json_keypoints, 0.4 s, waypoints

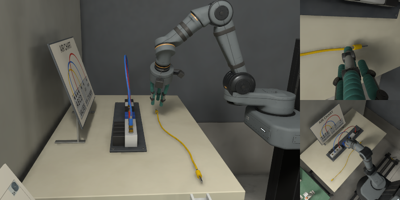R 520 -196 87, 1 -48 -88, 73 -59 33, 30. Camera 680 992 442, -10 -95 -28, -99 10 3
{"arm": {"points": [519.0, -138.8, 192.7, 501.5, -181.6, 79.2, 538.2, -211.3, 95.7]}}

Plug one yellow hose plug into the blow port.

{"arm": {"points": [515.5, -129.7, 145.9, 490.8, -204.7, 52.1, 533.4, -224.1, 69.7]}}
